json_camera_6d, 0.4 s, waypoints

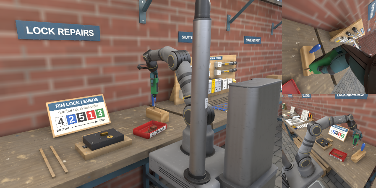R 93 -66 1297, 8 98 18, 38 -19 91, 36, tips 22 12 105, 19 62 105, 4 60 105. Base. Camera 1352, -3 -98 -20
{"arm": {"position": [0.093, -0.066, 1.297], "rotation": [-0.923, 0.006, 0.384, 0.376, -0.195, 0.906], "gripper": 0.036, "thumb": [0.022, 0.012, 0.105], "index": [0.019, 0.062, 0.105], "middle": [0.004, 0.060, 0.105]}, "base": [0.000, 0.000, 0.000]}

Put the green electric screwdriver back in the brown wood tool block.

{"arm": {"position": [0.144, -0.064, 1.336], "rotation": [-0.844, -0.023, 0.536, 0.530, -0.191, 0.826], "gripper": 0.020, "thumb": [0.021, 0.030, 0.102], "index": [0.018, 0.051, 0.103], "middle": [0.004, 0.053, 0.103]}, "base": [0.000, 0.000, 0.000]}
